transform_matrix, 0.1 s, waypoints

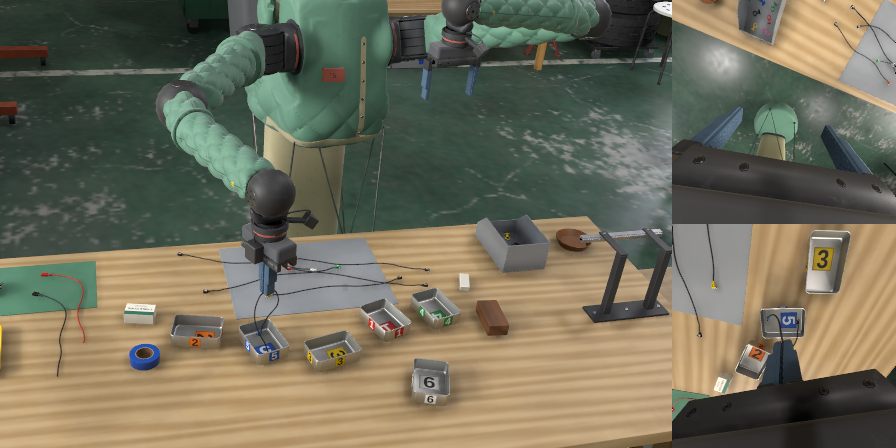R 1008 -532 149, 0 0 -100, 95 32 0, 2. L 630 45 344, 0 0 -100, 0 -100 0, 110. Camera 2277 -1000 1123, -77 37 -52, 38 92 8
right matrix: -0.323 0.946 -0.001 1.008 0.946 0.323 0.001 -0.532 0.001 0.000 -1.000 0.149; gripper: 0.002
left matrix: 1.000 0.000 -0.001 0.630 0.000 -1.000 0.002 0.045 -0.001 -0.002 -1.000 0.344; gripper: 0.110

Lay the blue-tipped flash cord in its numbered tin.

right matrix: 0.361 0.933 -0.002 1.008 0.933 -0.361 0.000 -0.533 -0.001 -0.002 -1.000 0.141; gripper: 0.004
left matrix: 1.000 0.000 -0.001 0.630 0.000 -1.000 0.001 0.044 -0.001 -0.001 -1.000 0.344
